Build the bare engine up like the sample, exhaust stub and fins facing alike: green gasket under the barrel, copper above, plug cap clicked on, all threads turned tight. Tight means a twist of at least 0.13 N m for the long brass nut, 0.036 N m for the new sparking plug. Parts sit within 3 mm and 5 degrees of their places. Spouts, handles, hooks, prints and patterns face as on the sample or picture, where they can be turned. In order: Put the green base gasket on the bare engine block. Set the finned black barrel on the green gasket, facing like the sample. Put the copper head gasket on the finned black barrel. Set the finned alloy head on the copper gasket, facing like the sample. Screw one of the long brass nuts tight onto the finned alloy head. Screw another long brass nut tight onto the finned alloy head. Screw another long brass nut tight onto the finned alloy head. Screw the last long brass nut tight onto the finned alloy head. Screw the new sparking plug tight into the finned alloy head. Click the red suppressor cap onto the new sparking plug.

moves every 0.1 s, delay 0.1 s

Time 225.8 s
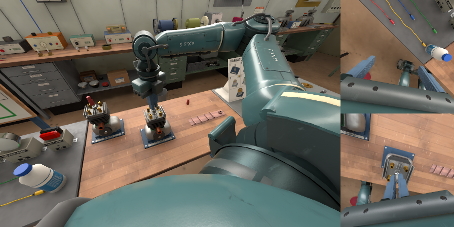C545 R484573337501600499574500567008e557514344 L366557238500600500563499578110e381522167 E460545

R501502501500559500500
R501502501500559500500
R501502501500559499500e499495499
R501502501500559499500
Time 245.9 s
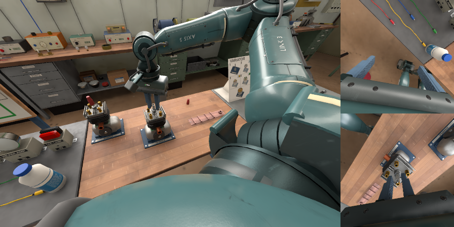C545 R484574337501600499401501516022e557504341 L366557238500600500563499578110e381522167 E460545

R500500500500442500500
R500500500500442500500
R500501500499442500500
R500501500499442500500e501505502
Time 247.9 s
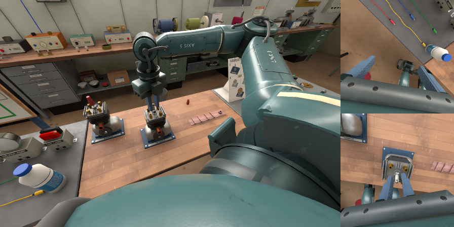C545 R484574337501600499565500576022e558516344 L366557238500600500563499578110e381522167 E460545

R500500500500450500500
R500500500499459500494e500501500
R500500500499476500500
R500500500500491500494
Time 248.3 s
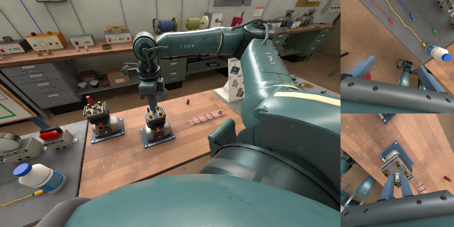C545 R484574337501600499504501600016e558517345 L366557238500600500563499578110e381522167 E460545

R500500500500499500494
R500500500500500500496
R500500500500500500497
hold
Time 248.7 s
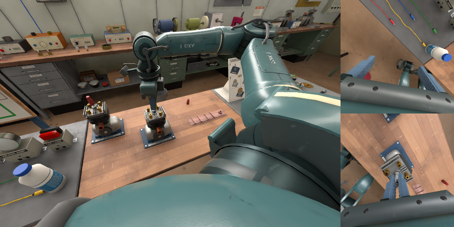C545 R484574337501600499501501600008e558517344 L366557238500600500563499578110e381522167 E460545

hold
R500500500500502500500
R500500500500512500500
R500500500500525500500
R500500500500540500500
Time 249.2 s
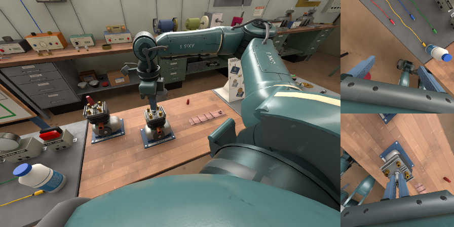C545 R484574337501600499512501599008e558517344 L366557238500600500563499578110e381522167 E460545

R500500500501551500500e500495499
R500500500501556500500
R500500501500558500500
R500500501500558500500e500496499
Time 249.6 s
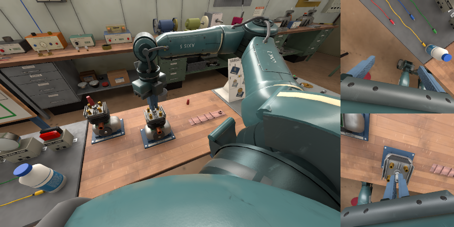C545 R484574337501600499575500566008e558516344 L366557238500600500563499578110e381522167 E460545

R500500501501559499500
R500500501501559499500e498492498
R501500501500558500500
R501500501500558500500
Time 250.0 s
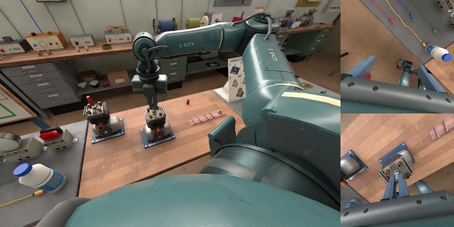C545 R484574337501600499599499489008e557514344 L366557238500600500563499578110e381522167 E460545

R501500501501558499500
R501500501501558499500e499492498
R501500501501558499500
R502500501500558499500
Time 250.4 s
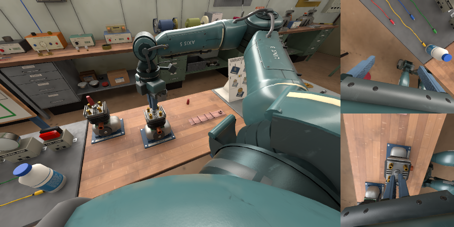C545 R484574337501600499558499419008e558512343 L366557238500600500563499578110e381522167 E460545

R502500501500558499500
R502500500500558499500e499493498
R502500500500556499500
R502500500500547499500
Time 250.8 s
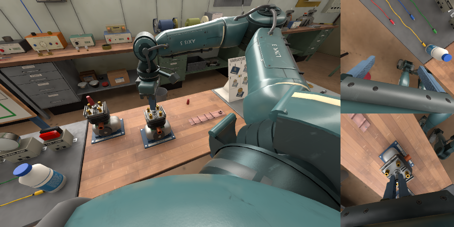C545 R484574337500600499480499402008e558510343 L366557238500600500563499578110e381522167 E460545

R502500500500535499500
R502500500500519499500
hold
hold
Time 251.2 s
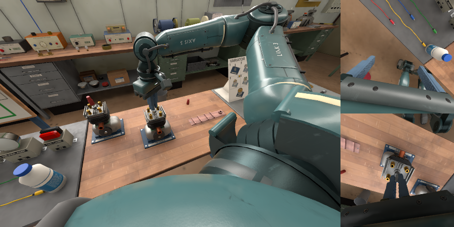C545 R484574337500600499441499420008e558509342 L366557238500600500563499578110e381522167 E460545

hold
R502500500500510499500
R502500500500522499500e498494498
R501500500500536499500
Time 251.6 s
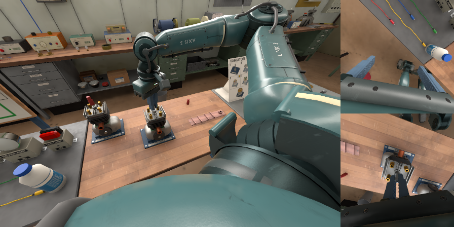C545 R484574337500600499433500426008e558509342 L366557238500600500563499578110e381522167 E460545

R501500500500546499500
R501500499500551499500
R501500499500552499500e497492497
R501500499500552499500
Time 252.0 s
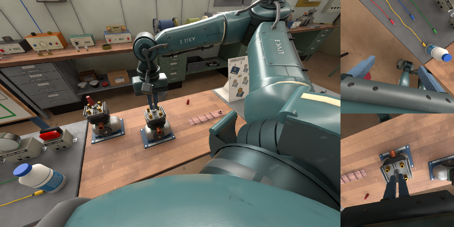C545 R484574337500600500402500481008e557507341 L366557238500600500563499578110e381522167 E460545

R500500499499552499500
R500500499499552499500
R500500499500552500500e497491497
R500500500500552500500
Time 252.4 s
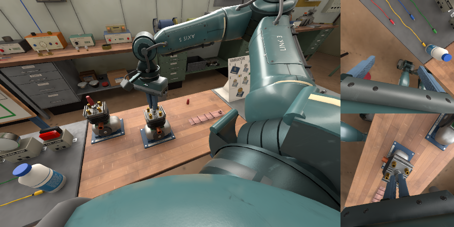C545 R484574337501600499416501554008e556504340 L366556238500600500563499578110e381522167 E460545

R500500500500550500500
R500500500500542499500
R499500500500531500500
R499500500500517500500
